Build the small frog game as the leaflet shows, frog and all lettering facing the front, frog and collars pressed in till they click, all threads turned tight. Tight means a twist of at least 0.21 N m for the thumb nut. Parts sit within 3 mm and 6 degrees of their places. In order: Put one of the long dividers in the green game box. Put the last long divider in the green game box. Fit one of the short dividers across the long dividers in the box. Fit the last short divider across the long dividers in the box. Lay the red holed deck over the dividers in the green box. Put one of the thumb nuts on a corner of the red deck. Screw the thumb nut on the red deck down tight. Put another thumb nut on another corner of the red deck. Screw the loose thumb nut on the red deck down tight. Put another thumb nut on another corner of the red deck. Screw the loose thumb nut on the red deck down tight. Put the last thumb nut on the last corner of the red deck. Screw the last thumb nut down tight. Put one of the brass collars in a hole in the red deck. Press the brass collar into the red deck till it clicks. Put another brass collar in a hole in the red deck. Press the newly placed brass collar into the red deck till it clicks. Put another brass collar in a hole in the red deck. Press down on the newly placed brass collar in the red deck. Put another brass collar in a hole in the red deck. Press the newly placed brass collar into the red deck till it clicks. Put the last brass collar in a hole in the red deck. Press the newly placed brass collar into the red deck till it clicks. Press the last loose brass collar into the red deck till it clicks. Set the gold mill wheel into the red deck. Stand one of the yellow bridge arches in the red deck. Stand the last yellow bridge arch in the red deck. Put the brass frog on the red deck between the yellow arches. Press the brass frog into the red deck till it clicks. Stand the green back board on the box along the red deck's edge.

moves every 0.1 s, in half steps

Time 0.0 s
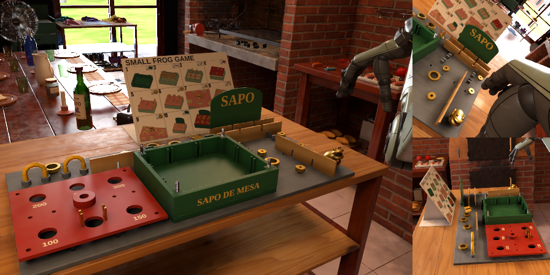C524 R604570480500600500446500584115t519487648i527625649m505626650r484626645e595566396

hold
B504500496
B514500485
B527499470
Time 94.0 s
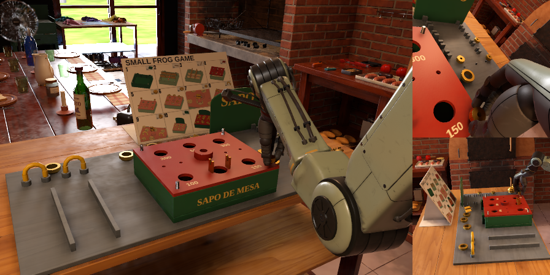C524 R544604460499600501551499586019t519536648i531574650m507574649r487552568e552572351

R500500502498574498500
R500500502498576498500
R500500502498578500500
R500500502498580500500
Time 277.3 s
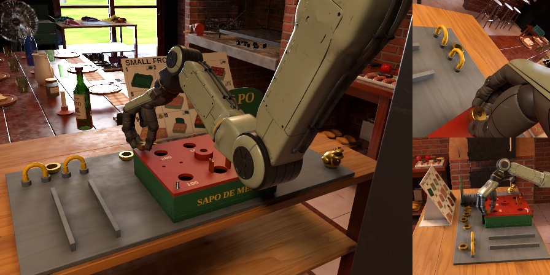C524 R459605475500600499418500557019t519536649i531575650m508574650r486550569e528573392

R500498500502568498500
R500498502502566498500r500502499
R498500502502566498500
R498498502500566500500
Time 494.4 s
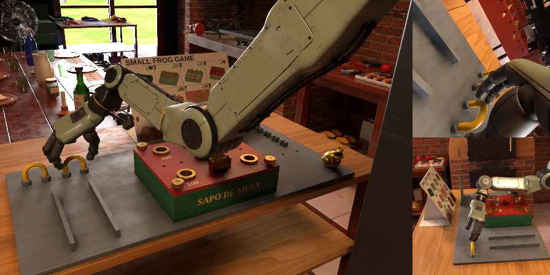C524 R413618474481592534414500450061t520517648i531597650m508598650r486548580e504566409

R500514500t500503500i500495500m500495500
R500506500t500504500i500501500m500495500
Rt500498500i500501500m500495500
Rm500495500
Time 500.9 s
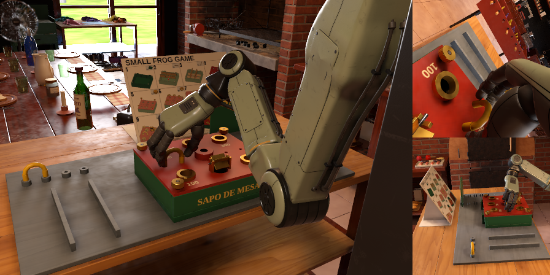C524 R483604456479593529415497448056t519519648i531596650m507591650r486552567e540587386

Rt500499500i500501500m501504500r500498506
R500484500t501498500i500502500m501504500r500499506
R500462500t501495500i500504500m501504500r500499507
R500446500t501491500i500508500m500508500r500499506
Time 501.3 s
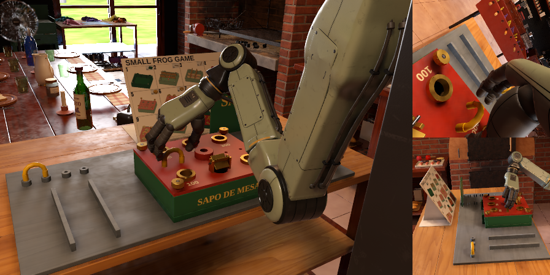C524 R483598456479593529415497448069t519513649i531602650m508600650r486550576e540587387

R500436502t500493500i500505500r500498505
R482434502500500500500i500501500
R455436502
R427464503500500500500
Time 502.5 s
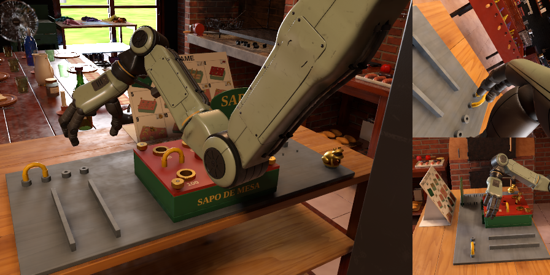C524 R430593459480593532414499449078t519508649i531605650m508604650r486548579e515576400

R397524505504502502500
R397522505
R397522505
R397524505504500501500
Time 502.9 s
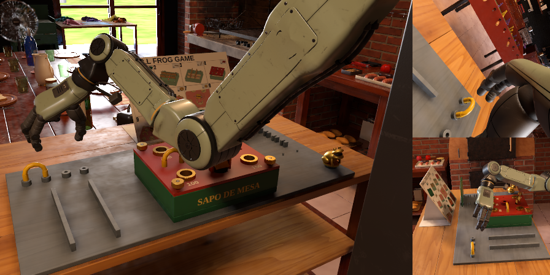C524 R407598460481592533414500450078t519508649i531605650m508604650r486548579e503569403

R397526505
R421536504
R453552502
R482554500501502504500
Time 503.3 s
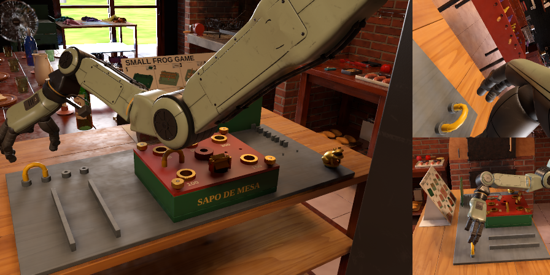C524 R391607461481592534414501450078t519508649i531605650m508605650r486548579e492560406

R498542502
R502526500502500502500
hold
hold
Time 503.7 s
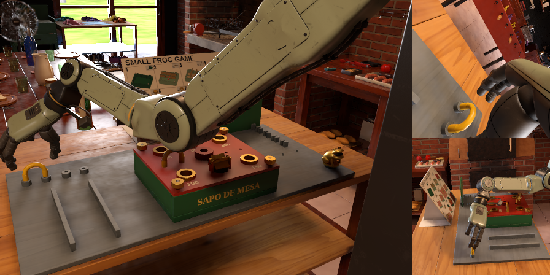C524 R391611461480592535413500450078t519508649i531605650m508605650r486548579e493561405

hold
R502516502t500502500m500499500
R504532502498498498500t500505500i500496500m500495500
R502536502t500505500
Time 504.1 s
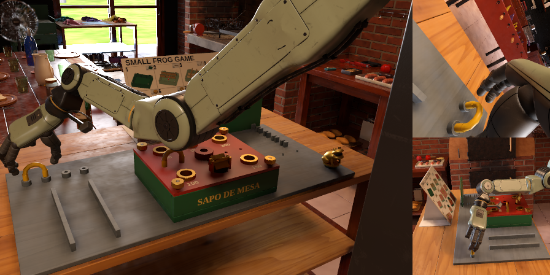C524 R392616461481592534414501449072t519511649i531603650m508602650r486548579e492561406

R500530502t500505500i500495500m500495500
R500522500t500504500i500495500m500495500
R500514498t500504500i500495500m500495500
R502508498t500504500i500495500m500495500
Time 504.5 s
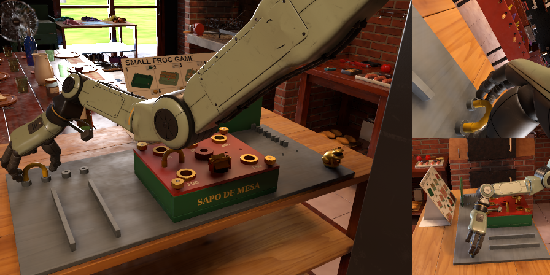C524 R392620461481592534414501449061t520516649i531597650m508595650r486548579e492560406

Rt500504500i500495500m500495500
Rt500504500i500495500m500495500
Rt500504500i500495500m500495500
Rt499500500i500499500m500499500
Rt500504499i499498499m500499499r500501499
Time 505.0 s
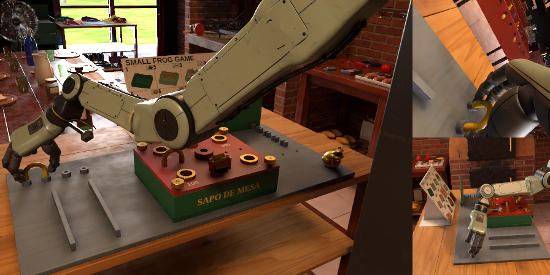C524 R392620461481592534414500449055t519518649i531593650m508591650r486548579e492561406

Rt501508499i499496499m500497499r500500497
Rt501510499i499495500m500496499r500500496
R500496500i499495500
R500484500t500510499i499493499m500494499r500500497
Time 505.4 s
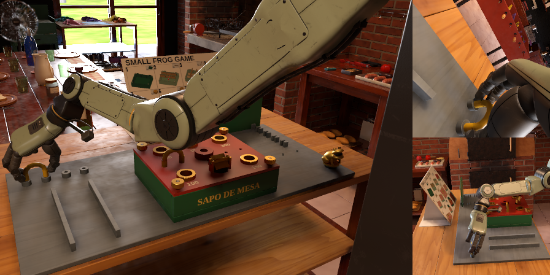C524 R392620461481592534414500449053t520520648i531593650m508591650r486548576e492561406

R500472500r500500497
R500464500r500501497
R500462500m501496499r500501497
R500466500
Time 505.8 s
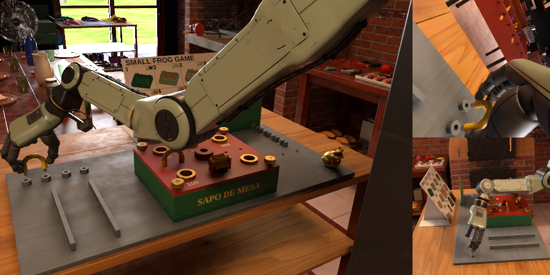C524 R392613461481592534414500449052t519520649i531592650m508590650r486549572e492561406

R500476500r500501497
R500488500
hold
Rt501510499m500496499r500501498
hold
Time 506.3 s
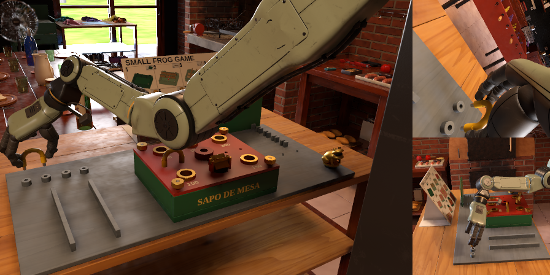C524 R392610461481592534414500449052t519520649i531592650m508590650r486551568e492560406

hold
B493500500
B481500500
B468500500
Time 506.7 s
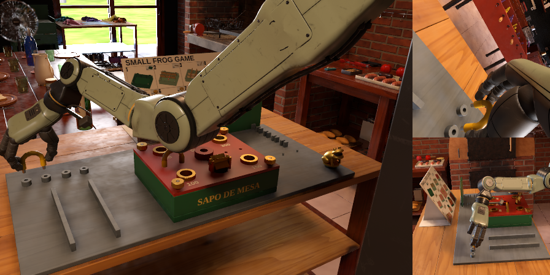C524 R392611459481592533414500449052t520520649i531592650m508590650r486551567e493560402

B458500500
B451500500
B448500501
B449500501
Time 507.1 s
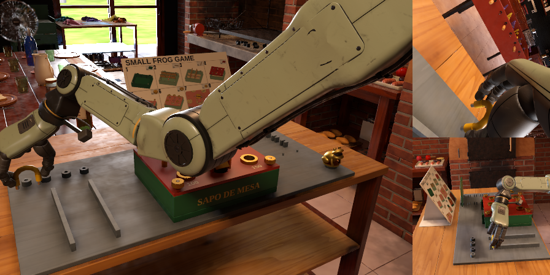C524 R399610434481592534414500449052t520520649i531592650m508590650r486551567e499560382

B454500500
B462500500
B473500500
B486500500
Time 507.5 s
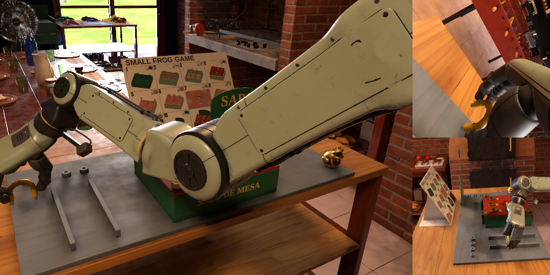C524 R404609420480592534414501449052t520520649i531592650m508590650r486551567e504561366

hold
hold
R499502504498500500500
hold
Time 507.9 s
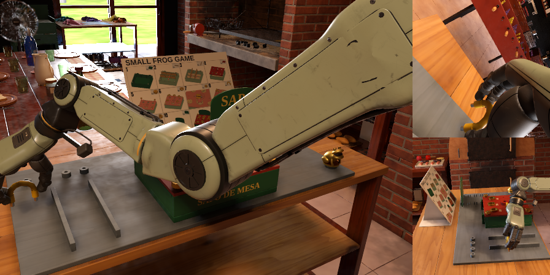C524 R404610421481592533414500449052t520520649i531592650m508590650r486551567e504560365

hold
hold
hold
R500498502
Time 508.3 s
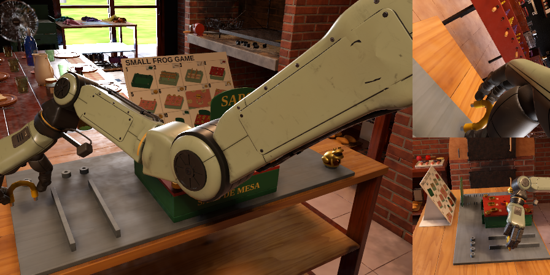C524 R404610420481592533414500449052t520520649i531592650m508590650r486551567e504560365

R502476500
R504448501
R517426508
R534416516
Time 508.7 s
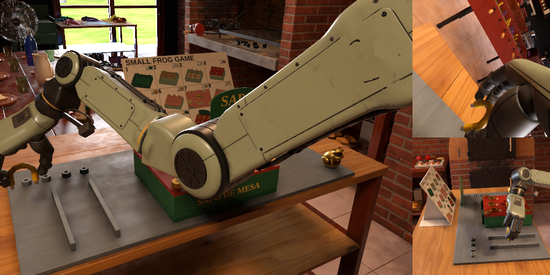C524 R406597421480592534414500449052t520520649i531592650m508590650r486551567e505560366

R557430529498500500500
R576450540
R589474546
R595490546496500498500
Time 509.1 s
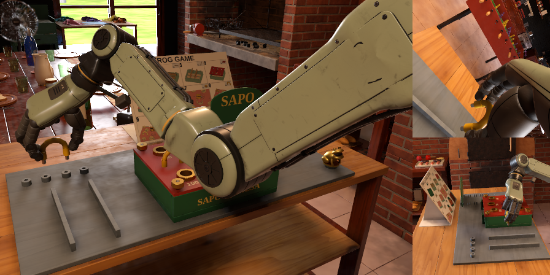C524 R423588430480592533414500449052t520520649i531592650m508590650r486551567e511562370

R595498546
R595498548
R597500549496500499500
R597498549
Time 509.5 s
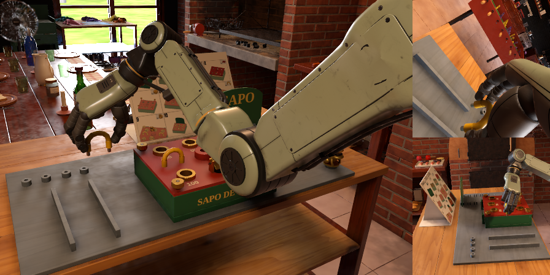C524 R444587440480593531414498449052t520520649i531592650m508590650r486551567e522565375

R595498548
R595498548498500498500
R595498548
R595498548498502498500
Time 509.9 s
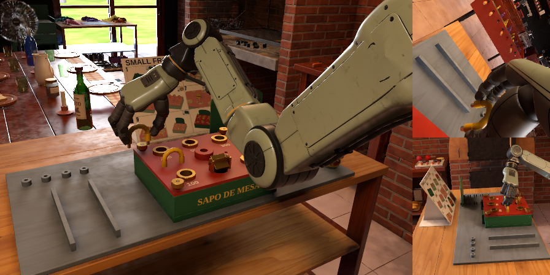C524 R463587450480593530414498449052t520520649i531592650m508590650r486551567e531565380

R595498546496502498500
R595496546
R595496548
R595498548498500498500
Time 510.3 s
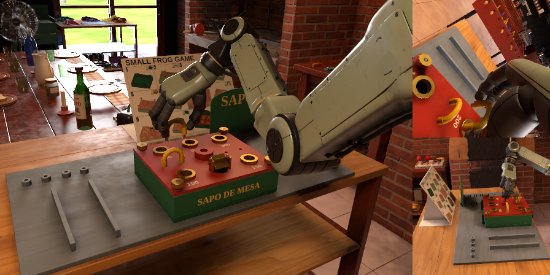C524 R487586462481594529414498450052t520520649i531592650m508590650r486551567e541563386

R593496546
R593496546498500500500
R593498546
R595498548
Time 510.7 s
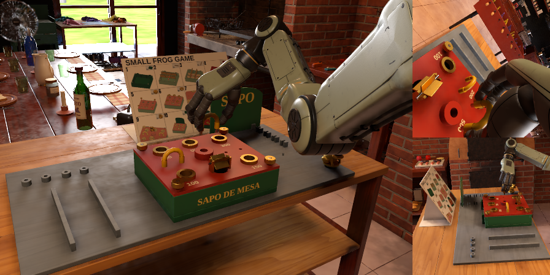C524 R507586472480594527414497449052t520520649i531592650m508590650r486551567e551557394

R591506546498500498500
R581518541
R551542525
R521560511500502498500
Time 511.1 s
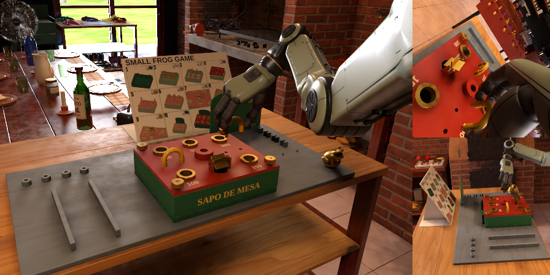C524 R522593479481595526414496449052t520520649i531592650m508590650r486551567e559551399

R504556502
R498538498
R498520498
hold
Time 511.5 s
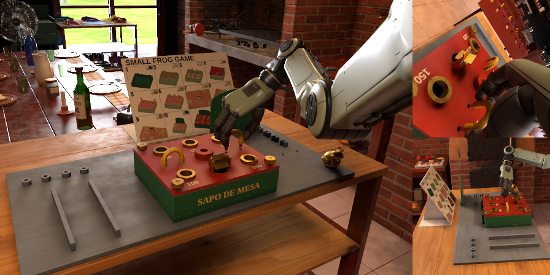C524 R522600480482595526413497450052t520520649i531592650m508590650r486551567e559552399

hold
hold
hold
hold
hold
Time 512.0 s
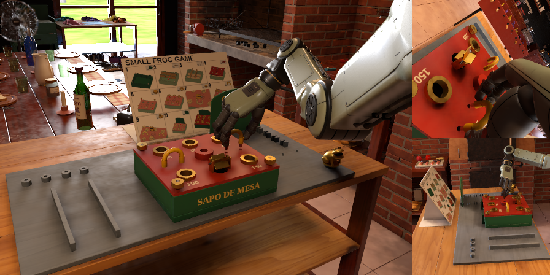C524 R522600480482595527413497450052t520520649i531592650m508590650r486551567e559552398

hold
hold
R502502496504498501500
R505504493508498501500
hold
